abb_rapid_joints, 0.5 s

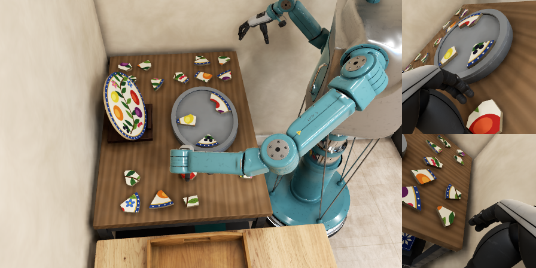R joints 2 7 11 134 13 -93 -3, 399 -290 118, 0 0 -100, 100 0 0, 96, tips 15 -12 123, 21 106 124, 4 106 125. L joints 54 49 -56 52 108 -69 -89, 507 382 39, 0 0 -100, -27 96 0, 68, tips 15 -6 124, 24 -89 126, 6 -89 126. Torso joints 334. Base. Camera 300 1051 1107, 15 -61 -78, -97 -26 2
T_ROB_R: MoveAbsJ [2.0,7.2,11.2,133.5,13.0,-93.5,-3.2], vmax, fine, tool0;
T_ROB_R: g_MoveTo 96.0;
T_ROB_R: Set_thumb [15.1,-12.1,123.1];
T_ROB_R: Set_index [21.2,105.7,124.2];
T_ROB_R: Set_middle [4.1,106.4,125.3];
T_ROB_L: MoveAbsJ [54.0,48.9,-56.4,52.4,107.7,-68.7,-88.8], vmax, fine, tool0;
T_ROB_L: g_MoveTo 68.1;
T_ROB_L: Set_thumb [15.0,-5.5,124.4];
T_ROB_L: Set_index [24.1,-88.6,125.8];
T_ROB_L: Set_middle [6.1,-88.6,125.5];
Set_torso [334.0];
Set_base [0.0,0.0,0.0];

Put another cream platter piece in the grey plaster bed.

T_ROB_R: MoveAbsJ [2.0,7.2,11.2,133.5,12.9,-93.5,-3.2], vmax, fine, tool0;
T_ROB_R: Set_thumb [15.0,-12.0,123.1];
T_ROB_R: Set_index [21.2,105.6,124.3];
T_ROB_R: Set_middle [4.0,106.3,125.3];
T_ROB_L: MoveAbsJ [52.8,45.7,-55.7,46.5,107.7,-67.9,-92.8], vmax, fine, tool0;
T_ROB_L: g_MoveTo 52.1;
T_ROB_L: Set_thumb [15.2,-14.2,124.4];
T_ROB_L: Set_index [24.0,-82.5,125.8];
T_ROB_L: Set_middle [6.1,-78.9,125.5];
Set_base [0.2,0.0,0.0];
